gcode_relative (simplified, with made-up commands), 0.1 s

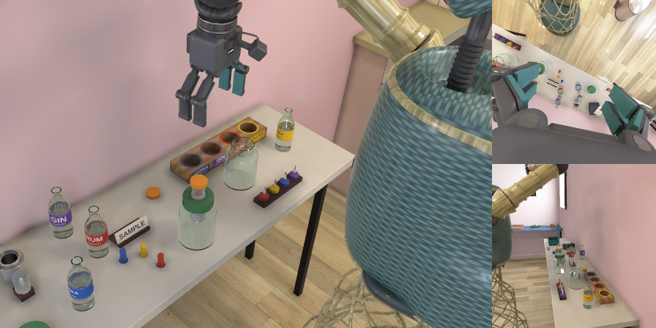R 401 320 641, 0 0 -100, 0 100 0, 112. Base. Camera -40 1032 1197, 35 -69 -63, -85 -51 8

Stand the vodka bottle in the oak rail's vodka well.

G91 G1 X1.3 Y1.0 Z-2.5 A0.0 B0.0 C-0.2 S112.0
